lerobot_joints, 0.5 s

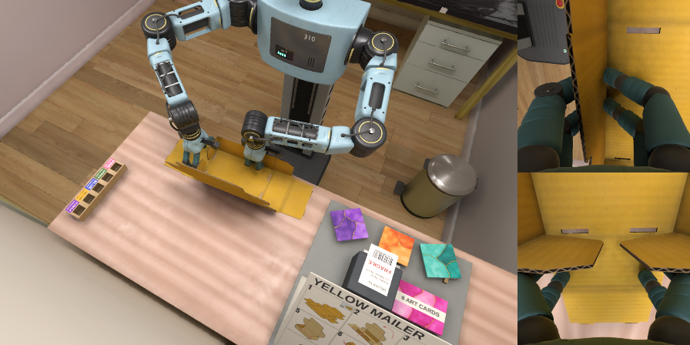R joints 90 42 -99 94 92 -78 48, 499 -163 22, 0 7 -100, 100 6 0, 80, tips 18 -48 131, 19 48 131, -19 47 131, -19 -47 131. L joints 75 19 -83 95 81 -94 -102, 423 14 19, -8 0 -100, 99 7 -8, 0, tips 19 5 130, 19 -7 131, -19 -7 131, -19 5 130. Torso joints 647. Base. Camera 888 258 911, -42 -22 -88, -46 89 0
{"right_j1.pos": 89.9, "right_j2.pos": 42.0, "right_j3.pos": -99.0, "right_j4.pos": 94.4, "right_j5.pos": 91.8, "right_j6.pos": -77.9, "right_j7.pos": 48.4, "right_grip.pos": 72, "right_thumb_x.pos": 18.4, "right_thumb_y.pos": -47.8, "right_thumb_z.pos": 131.1, "right_index_x.pos": 18.6, "right_index_y.pos": 48.3, "right_index_z.pos": 130.8, "right_middle_x.pos": -18.6, "right_middle_y.pos": 47.5, "right_middle_z.pos": 131.0, "right_ring_x.pos": -18.6, "right_ring_y.pos": -47.4, "right_ring_z.pos": 131.4, "left_j1.pos": 75.2, "left_j2.pos": 19.3, "left_j3.pos": -83.1, "left_j4.pos": 94.5, "left_j5.pos": 80.9, "left_j6.pos": -94.1, "left_j7.pos": -101.8, "left_grip.pos": 0, "left_thumb_x.pos": 18.6, "left_thumb_y.pos": 5.1, "left_thumb_z.pos": 129.5, "left_index_x.pos": 18.6, "left_index_y.pos": -7.2, "left_index_z.pos": 130.8, "left_middle_x.pos": -18.6, "left_middle_y.pos": -7.0, "left_middle_z.pos": 130.7, "left_ring_x.pos": -18.6, "left_ring_y.pos": 5.3, "left_ring_z.pos": 130.1, "t1.pos": 646.8, "forward.pos": 0.0, "left.pos": 0.0, "turn_left.pos": 0.0}

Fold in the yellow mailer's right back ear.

{"right_j1.pos": 90.4, "right_j2.pos": 33.2, "right_j3.pos": -99.4, "right_j4.pos": 91.0, "right_j5.pos": 92.7, "right_j6.pos": -77.7, "right_j7.pos": 53.6, "right_grip.pos": 71, "right_thumb_x.pos": 18.6, "right_thumb_y.pos": -48.1, "right_thumb_z.pos": 131.0, "right_index_x.pos": 18.6, "right_index_y.pos": 48.2, "right_index_z.pos": 131.6, "right_middle_x.pos": -18.6, "right_middle_y.pos": 47.8, "right_middle_z.pos": 130.9, "right_ring_x.pos": -18.6, "right_ring_y.pos": -47.7, "right_ring_z.pos": 131.4, "left_j1.pos": 74.9, "left_j2.pos": 19.1, "left_j3.pos": -83.4, "left_j4.pos": 94.3, "left_j5.pos": 80.7, "left_j6.pos": -93.9, "left_j7.pos": -101.8, "left_grip.pos": 0, "left_thumb_x.pos": 18.6, "left_thumb_y.pos": -16.1, "left_thumb_z.pos": 116.5, "left_index_x.pos": 18.6, "left_index_y.pos": 29.8, "left_index_z.pos": 101.8, "left_middle_x.pos": -18.6, "left_middle_y.pos": 28.9, "left_middle_z.pos": 102.7, "left_ring_x.pos": -18.6, "left_ring_y.pos": -27.8, "left_ring_z.pos": 105.0, "t1.pos": 645.2, "forward.pos": 0.0, "left.pos": 0.1, "turn_left.pos": 0.0}
